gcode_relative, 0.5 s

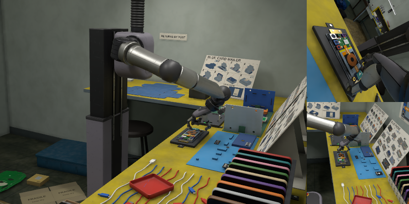R 401 -40 34, -2 10 -99, -97 -25 0, 39, tips 13 4 95, 12 75 95, 5 36 62, -9 34 55. Base. Camera 831 -1435 515, -42 88 -24, 90 44 4

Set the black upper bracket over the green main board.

G91 G1 X61.2 Y-79.7 Z-0.6 A-1.3 B-0.7 C47.4 S37.7
